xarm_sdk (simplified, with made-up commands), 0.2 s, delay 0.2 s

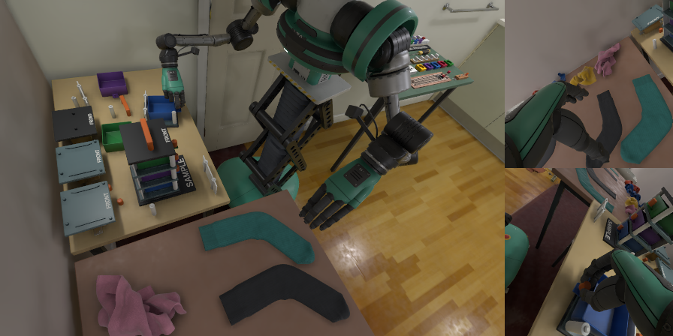R 388 -251 861, 0 0 -100, 29 96 0, 8, tips 15 35 124, 24 58 125, 6 58 124, -10 43 56, -22 42 51. L 380 430 1109, 0 0 -100, -100 0 0, 96, tips 15 12 123, 21 -106 124, 4 -106 126, -13 -107 122, -28 -104 102. Base. Camera 752 502 1599, -47 -38 -80, -78 60 18
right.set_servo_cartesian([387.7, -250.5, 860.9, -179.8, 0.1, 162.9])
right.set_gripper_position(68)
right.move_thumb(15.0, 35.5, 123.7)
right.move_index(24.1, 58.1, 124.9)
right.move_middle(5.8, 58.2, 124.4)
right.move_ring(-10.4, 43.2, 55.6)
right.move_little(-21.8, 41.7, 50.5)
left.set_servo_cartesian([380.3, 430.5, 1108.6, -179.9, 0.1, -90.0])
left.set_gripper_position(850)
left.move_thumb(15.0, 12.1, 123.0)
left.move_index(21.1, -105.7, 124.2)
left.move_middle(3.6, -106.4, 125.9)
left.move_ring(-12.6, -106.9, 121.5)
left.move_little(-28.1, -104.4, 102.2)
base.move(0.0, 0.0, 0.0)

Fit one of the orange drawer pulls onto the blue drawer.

right.set_servo_cartesian([387.4, -250.5, 859.4, -180.2, 0.8, 163.1])
right.set_gripper_position(0)
right.move_thumb(16.0, 47.8, 119.5)
right.move_index(22.7, 52.2, 122.7)
right.move_middle(5.6, 52.3, 121.6)
right.move_ring(-10.7, 43.5, 55.3)
right.move_little(-21.3, 41.3, 50.9)
left.set_servo_cartesian([380.5, 430.7, 1108.5, -179.9, 0.1, -90.0])
left.move_thumb(15.0, 12.0, 123.1)
left.move_middle(3.7, -106.0, 125.8)
base.move(0.0, 0.1, 0.0)
